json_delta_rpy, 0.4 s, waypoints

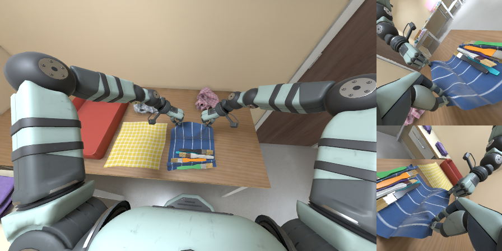R 502 -54 113, 6 1 -100, -1 100 1, 0, tips 13 32 105, 15 42 105, 5 38 52, -8 36 47. L 502 92 109, 5 0 -100, -9 100 -1, 0, tips 14 -30 105, 15 -42 105, 5 -38 53, -9 -37 47. Base. Head 5 55. Camera 128 6 640, 57 5 -82, 9 -100 0

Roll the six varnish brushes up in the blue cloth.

{"right": {"position": {"x": -0.1, "y": 0.1, "z": 0.3}, "thumb": {"thumb_x": 1.8, "thumb_y": 17.7, "thumb_z": -7.0}, "index": {"index_x": 2.5, "index_y": -17.5, "index_z": -8.2}, "middle": {"middle_x": 0.0, "middle_y": -0.4, "middle_z": 0.3}, "ring": {"ring_x": 0.0, "ring_y": -0.7, "ring_z": 0.4}}, "left": {"position": {"x": -0.1, "y": 0.3, "z": 0.2}, "rotation": {"roll": 0.0, "pitch": -0.1, "yaw": 0.0}, "thumb": {"thumb_x": 0.9, "thumb_y": -20.0, "thumb_z": -8.0}, "index": {"index_x": 2.7, "index_y": 17.4, "index_z": -8.2}, "middle": {"middle_x": 0.0, "middle_y": 0.0, "middle_z": 0.1}, "ring": {"ring_x": 0.0, "ring_y": 0.0, "ring_z": 0.1}}, "base": {"forward": 27.1, "left": 1.0, "turn_left": 0.0}}
